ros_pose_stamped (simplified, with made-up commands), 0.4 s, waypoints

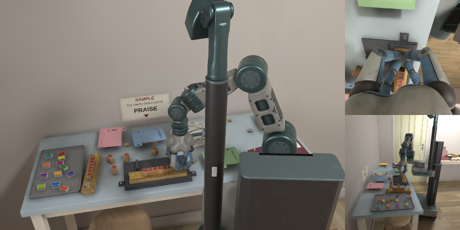R 283 279 55, 0 0 -100, -90 44 0, 18, tips 0 -19 156, 19 0 156, 0 19 156, -18 0 157. Base. Camera -758 192 920, 85 9 -52, 8 -100 -4
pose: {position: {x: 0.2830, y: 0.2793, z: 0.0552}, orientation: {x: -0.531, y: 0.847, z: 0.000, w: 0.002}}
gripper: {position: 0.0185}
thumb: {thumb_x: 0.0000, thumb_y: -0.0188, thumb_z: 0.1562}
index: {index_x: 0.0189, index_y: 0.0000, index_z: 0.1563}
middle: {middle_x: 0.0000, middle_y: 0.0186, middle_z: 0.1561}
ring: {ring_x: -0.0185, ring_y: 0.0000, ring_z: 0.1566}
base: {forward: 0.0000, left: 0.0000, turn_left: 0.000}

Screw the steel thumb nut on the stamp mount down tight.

pose: {position: {x: 0.2831, y: 0.2794, z: 0.0559}, orientation: {x: -0.075, y: 0.997, z: -0.002, w: 0.001}}
gripper: {position: 0.0040}
thumb: {thumb_x: 0.0000, thumb_y: -0.0130, thumb_z: 0.1536}
index: {index_x: 0.0089, index_y: 0.0000, index_z: 0.1516}
middle: {middle_x: 0.0000, middle_y: 0.0081, middle_z: 0.1509}
ring: {ring_x: -0.0075, ring_y: 0.0000, ring_z: 0.1510}
